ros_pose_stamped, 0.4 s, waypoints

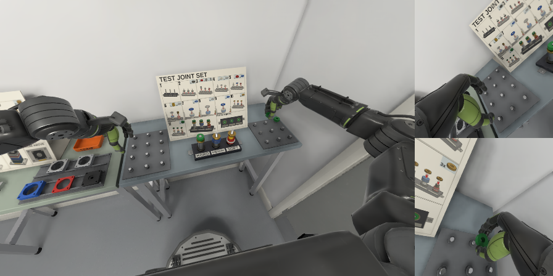R 611 -431 875, 0 -1 -100, 96 -27 0, 25, tips 15 24 124, 24 64 126, 6 65 125, -10 40 60, -21 40 54. L 449 209 969, 1 -1 -100, -100 8 -1, 53, tips 15 -13 124, 24 -81 126, 6 -81 125, -10 -40 66, -21 -39 59. Base. Head -10 48. Camera 100 -15 1331, 66 -12 -75, -17 -98 0
right_pose: {position: {x: 0.6107, y: -0.4312, z: 0.8752}, orientation: {x: 0.796, y: 0.605, z: -0.004, w: 0.001}}
right_gripper: {position: 0.0249}
right_thumb: {thumb_x: 0.0146, thumb_y: 0.0245, thumb_z: 0.1242}
right_index: {index_x: 0.0237, index_y: 0.0639, index_z: 0.1255}
right_middle: {middle_x: 0.0062, middle_y: 0.0648, middle_z: 0.1253}
right_ring: {ring_x: -0.0096, ring_y: 0.0401, ring_z: 0.0602}
right_little: {little_x: -0.0207, little_y: 0.0399, little_z: 0.0543}
left_pose: {position: {x: 0.4486, y: 0.2093, z: 0.9692}, orientation: {x: -0.678, y: 0.735, z: -0.004, w: 0.000}}
left_gripper: {position: 0.0533}
left_thumb: {thumb_x: 0.0152, thumb_y: -0.0126, thumb_z: 0.1242}
left_index: {index_x: 0.0237, index_y: -0.0810, index_z: 0.1256}
left_middle: {middle_x: 0.0062, middle_y: -0.0808, middle_z: 0.1251}
left_ring: {ring_x: -0.0096, ring_y: -0.0400, ring_z: 0.0658}
left_little: {little_x: -0.0214, little_y: -0.0390, little_z: 0.0592}
base: {forward: 0.0000, left: 0.0000, turn_left: 0.000}
head: {pan: -0.174, tilt: 0.839}

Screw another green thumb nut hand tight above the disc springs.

right_pose: {position: {x: 0.5875, y: -0.3669, z: 0.9207}, orientation: {x: 0.761, y: 0.649, z: -0.003, w: 0.001}}
right_gripper: {position: 0.0099}
right_thumb: {thumb_x: 0.0155, thumb_y: 0.0384, thumb_z: 0.1212}
right_index: {index_x: 0.0226, index_y: 0.0568, index_z: 0.1235}
right_middle: {middle_x: 0.0062, middle_y: 0.0567, middle_z: 0.1223}
right_ring: {ring_x: -0.0096, ring_y: 0.0411, ring_z: 0.0572}
right_little: {little_x: -0.0211, little_y: 0.0408, little_z: 0.0518}
left_pose: {position: {x: 0.4485, y: 0.2095, z: 0.9693}, orientation: {x: -0.678, y: 0.735, z: -0.005, w: 0.000}}
left_gripper: {position: 0.0534}
left_index: {index_x: 0.0237, index_y: -0.0811, index_z: 0.1256}
left_middle: {middle_x: 0.0061, middle_y: -0.0812, middle_z: 0.1251}
left_little: {little_x: -0.0212, little_y: -0.0389, little_z: 0.0591}
base: {forward: -0.0001, left: -0.0001, turn_left: 0.000}
